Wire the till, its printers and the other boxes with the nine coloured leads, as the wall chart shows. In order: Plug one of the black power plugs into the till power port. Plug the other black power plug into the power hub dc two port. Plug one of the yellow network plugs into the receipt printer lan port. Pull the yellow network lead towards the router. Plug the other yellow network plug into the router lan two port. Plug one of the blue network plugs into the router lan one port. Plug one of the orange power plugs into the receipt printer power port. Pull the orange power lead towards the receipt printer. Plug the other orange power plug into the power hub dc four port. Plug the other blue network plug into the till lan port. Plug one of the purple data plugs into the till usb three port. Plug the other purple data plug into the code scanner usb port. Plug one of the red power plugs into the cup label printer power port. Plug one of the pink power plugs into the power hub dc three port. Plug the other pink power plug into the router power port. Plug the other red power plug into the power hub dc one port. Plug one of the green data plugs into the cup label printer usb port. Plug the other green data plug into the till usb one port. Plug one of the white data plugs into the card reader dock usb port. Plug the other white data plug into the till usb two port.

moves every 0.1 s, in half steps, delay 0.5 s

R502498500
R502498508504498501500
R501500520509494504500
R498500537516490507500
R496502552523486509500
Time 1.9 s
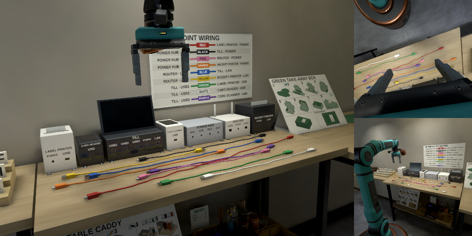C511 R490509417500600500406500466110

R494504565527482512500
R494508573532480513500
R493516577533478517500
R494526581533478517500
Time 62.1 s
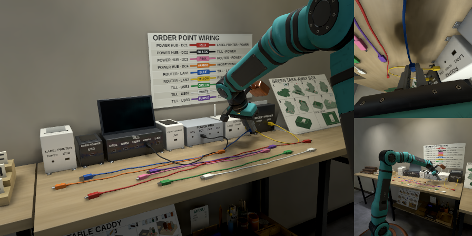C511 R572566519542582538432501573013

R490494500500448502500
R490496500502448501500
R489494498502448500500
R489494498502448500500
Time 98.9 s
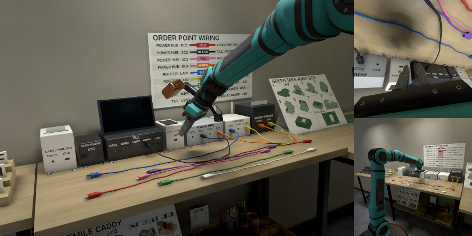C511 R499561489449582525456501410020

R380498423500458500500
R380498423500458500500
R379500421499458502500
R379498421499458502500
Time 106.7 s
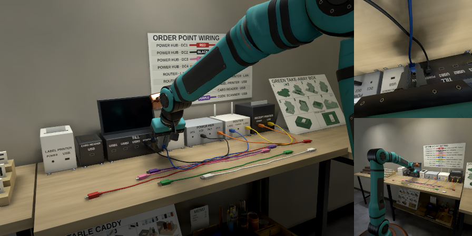C511 R482571489474582551411500455013

R494496526
R492496528
R491496525
R491498525
R489500525
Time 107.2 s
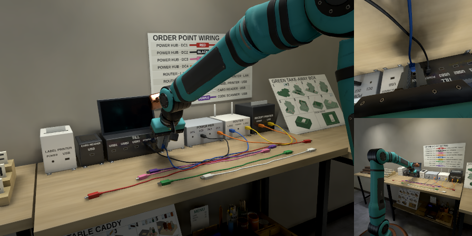C511 R482571490474582551411500455013

R489500525
R490500521
R490500519
R492502518
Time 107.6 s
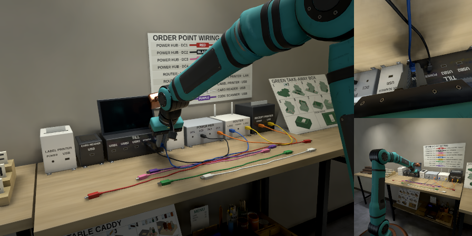C511 R480571494474582551411500455013

hold
hold
R497500507502500501500
R499498502
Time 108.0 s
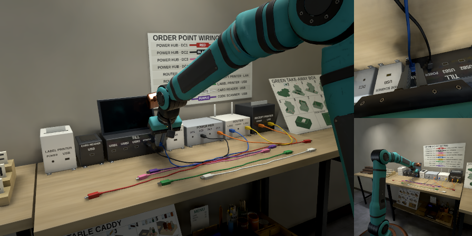C511 R479571496475582551411500455013

R501498498
R503498495
hold
hold
hold
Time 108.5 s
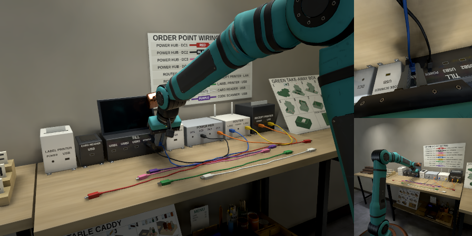C511 R479571497475583550411500455013

R503496497500500500515
hold
hold
R501496498
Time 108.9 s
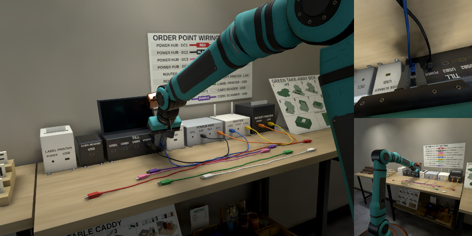C511 R479571497474582551411500455013

R504488489500498500500
R508472473500494500500
R515456449500488500494
R518444426500478500500
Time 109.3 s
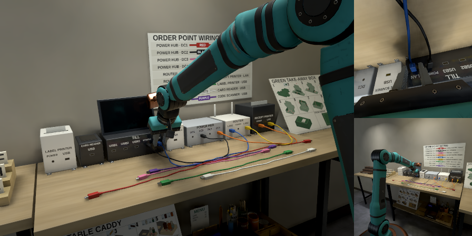C511 R479571497474582551411500455028

R517448414500466500500
R512458417500458500500
R507472431498452500500
R502486446498450500500
R498492457499448502500
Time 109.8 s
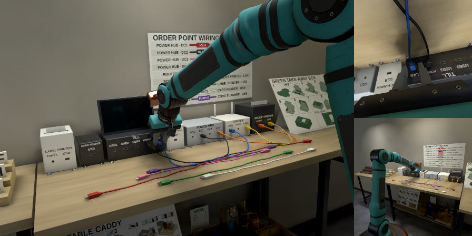C511 R480568494473582551412500453024

R495498462500448502500
R496498464500448502500
R496498464500448500500
R496498464500448500500
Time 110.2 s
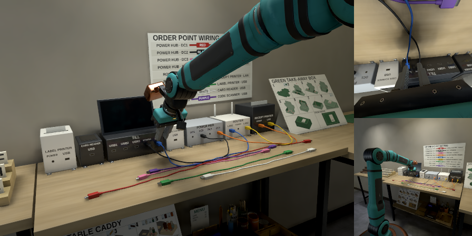C511 R482561481464582545423501437022

R496498466500448500500
R496498466498448500500
R496498466498448500500
R496498464498448500500
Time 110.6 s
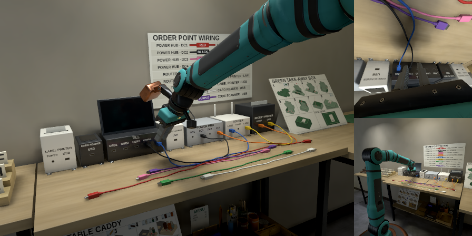C511 R482561475453582533443500418022

R496498464500448500500
R498498464500448500500
R498498464500448500500
R498500464498448500500
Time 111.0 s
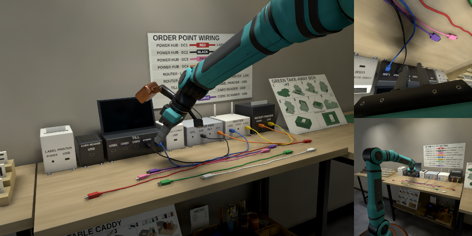C511 R481561470446582518469501405022

R497502462498448500500
R496510458498450500500
R495520452498454500500
R495524452498460500500
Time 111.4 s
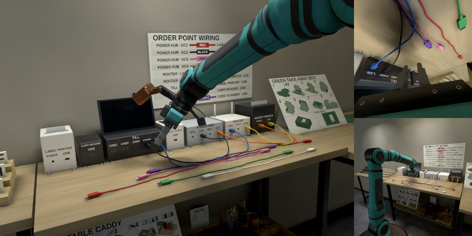C511 R480561464443582502497500400022

R496526458500470500500
R497518470500480500500
R500510482
hold
